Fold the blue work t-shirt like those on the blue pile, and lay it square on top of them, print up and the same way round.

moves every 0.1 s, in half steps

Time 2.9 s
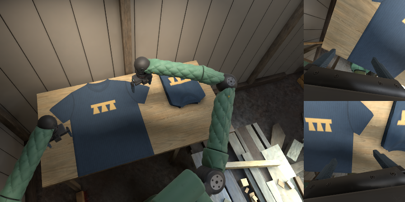C558 R502786451500600500583500556110e627751437 L391802365500600500583500556110e368767242

R502498500 L502496500
B503499506
B509496521
B516494538
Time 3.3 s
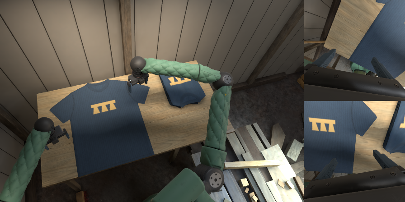C558 R494786451500600500580500560110e621751441 L387802360500600500580500560110e368767238

L498502500 B521492549
B523492552
R503496497 B520493547
B513495531
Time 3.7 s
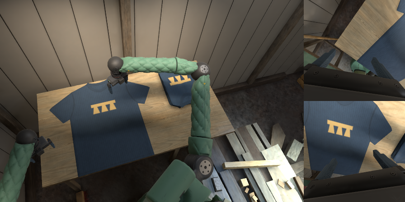C558 R464787450501600500571500571110e592751457 L371803344500600500571500571110e372767220

B506497514
hold
hold
hold
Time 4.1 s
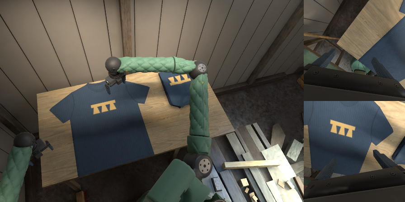C558 R463786449500600500570500572110e588751460 L371802342500600500570500572110e373767217

hold
hold
hold
hold
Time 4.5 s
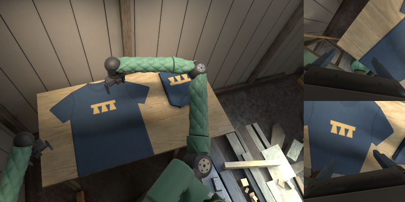C558 R463787449500600500570500572110e588751460 L371803342500600500570500572110e373767217

R499502502500502500496 L510500500500502500496
R489510507500502500493 L514506499500502500493
R482514509500502500500 L516510500500502500500
R480514509500504500500 L518510500500504500500
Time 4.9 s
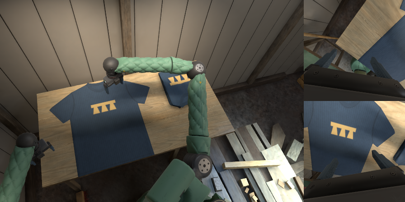C558 R460789450501600500571500571103e585752460 L373804342500600500571500571103e372768217

R480514511500504500500 L520508499500504500500
R478516512500504502495 L524510498500504500495
R476518512500504502500 L527512500500504500500
R471520515500506500497 L529512499500506500497
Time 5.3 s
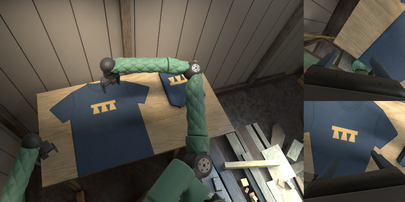C558 R454793453500600500573500568095e581753461 L378808342500600500573500568095e372769217

R467520518500506500500e454504499 L531512499500506500500
R465520519500506500500 L533514498500506500500
R463522517500506502500 L537516499500506500500
R462524520500506502495 L537516499500506500495
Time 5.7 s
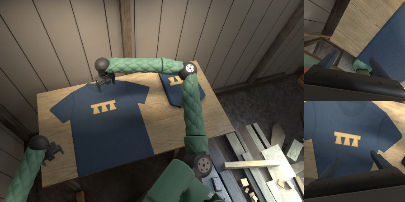C558 R446798457500600500576500565095e573754460 L384811342500600500576500565095e372770217

R460526520500506500500 L539516499500506500500
R456526521500506500497 L541518498500506500497e497502511
R454526524502506501500 L543520500500506500500e497498511
R454526524502508501500 L543518500500508500500e496502516
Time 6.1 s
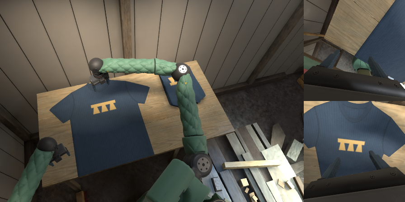C558 R435805463500600500579500561087e563756460 L394816342500600500580500561087e372770218

R452528524500508500500 L545520499500508500500
R452528524500506500495 L545520499500506500495
R450530524500506502500 L547520499500508500500
R451528526500508502497e433518488 L545518499500508500497
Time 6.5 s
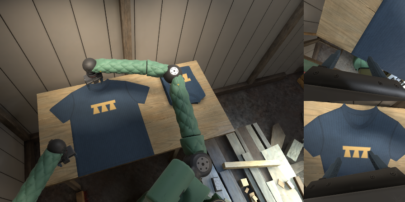C558 R423812468500600499583500556079e552760459 L403822342500600500583501556079e371771220

R453528526500508502500 L545520499500506500500
R450528524502508501500 L547522499500508500500
R454532524502508500500 L545520499500508500500
R454530524500508500495 L543520500500506500495
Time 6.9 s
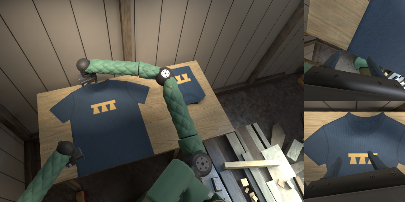C558 R412819473501600500586499551074e540763456 L412827342499600500586501551074e370772223

R454530524500506502500 L541520500502506500500
R458530523500506502497 L539520499502508500497
R460528520500508502500 L539520499500508500500
R461528518500508502500 L539522499500508498500e496504526
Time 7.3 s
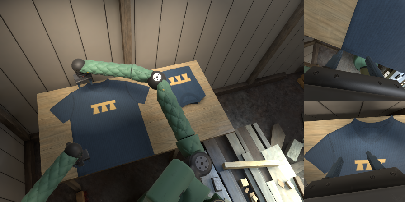C558 R402827478500600499589500546071e528769453 L420832341500600500589500546071e369773226

R465528519502508500500 L535522500500508498500
R469528516502506500495 L533520498500506500495
R472528513500506502500 L529518499500506500500
R475526514500508502497 L527518500500506500497
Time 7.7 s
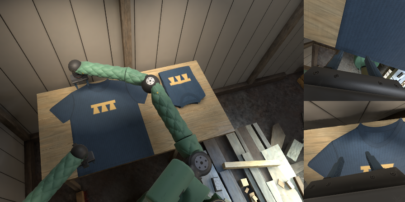C558 R395833482500600500591500541063e519774449 L427837341500600500591500542063e369774229

R478526512500506500500 L525518500500506500500
R480526511500506500500 L520518499500506500500
R483524508500506502500 L518518500500506500500
R487524507502506501495 L516518500500506500495
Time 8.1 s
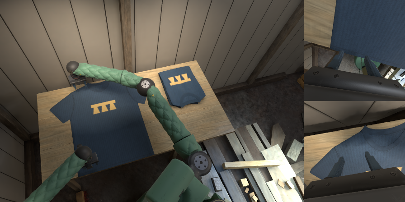C558 R390840484500600500593500537058e512778446 L431842341500600500593500537058e368776233

R489522507502506500500 L515516501500506500500
R491520504500504500497 L512516499500506500497
R495518503500504502500 L510514500500506500500
R499518502500504502500 L508512500
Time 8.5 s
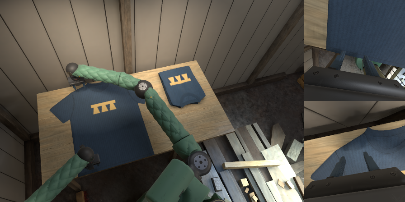C558 R387845485500600500594500534055e509782444 L433846341500600500594500533055e368777234

R500516502500504500500 L506512501500504502500
R500514502500504500495 L504510501500504502495
R500512500500504500500 L504508499500504500500e500504508
R501508498 L504508499
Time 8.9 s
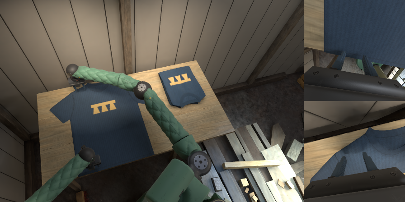C558 R387848486500600500595500531050e507784443 L433849341500600500595500531050e367778235

R501504498
hold
hold
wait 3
L504494499
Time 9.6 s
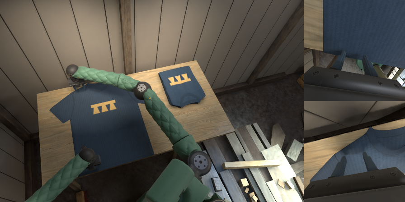C558 R386849486500600500595500531050e507785443 L433849341500600500595500531050e367778235

hold
hold
hold
R504498499 L502500501
R504502499 L502504501
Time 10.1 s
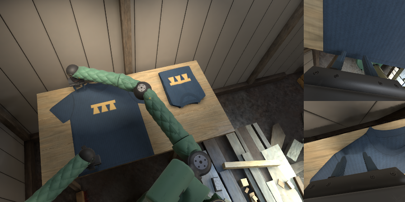C558 R387849486500600500595500531050e507785443 L433849341500600500595500531050e367778235

R504508499 L502508500
R504508499500502500500 L502508500
R504508499 L502508500
R504508499 L504508499
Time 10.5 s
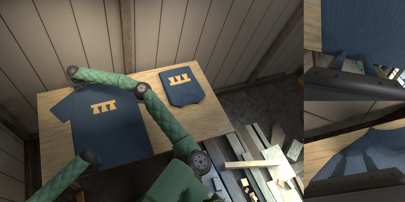C558 R387851486500600500595500530050e507786443 L433851341500600500595500531050e367780236

R504508499 L502508500
R504506499 L502508501
R504506499 L502508501
R504506499 L502506500
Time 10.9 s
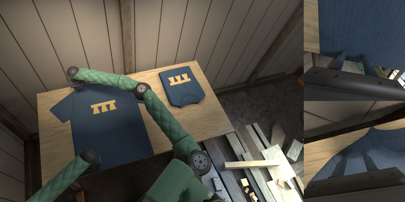C558 R387854486500600500595500530050e507787444 L433854341500600500595500531050e367781236

R504508499e477516483 L502506500
R504508499 L502508500
R502506500 L502508500
R502506500 L502508500
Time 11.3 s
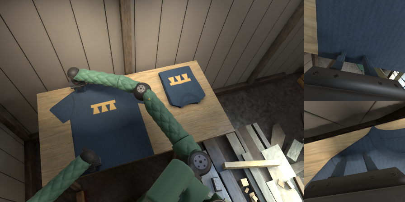C558 R387856486500600500595500530050e507787443 L433856341500600500595500531050e367782236

R504506499 L502508500
R504498499 L502496500
hold
R502498500
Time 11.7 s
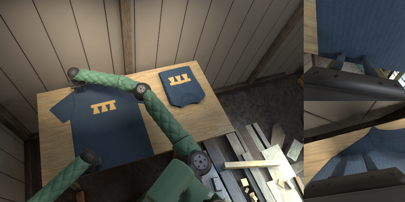C558 R387856486500600500595500530050e506787443 L433856341500600500595500531050e367782236

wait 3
L502500500
R502500500
R502502500 L502500500
hold
R504502499 L502502500
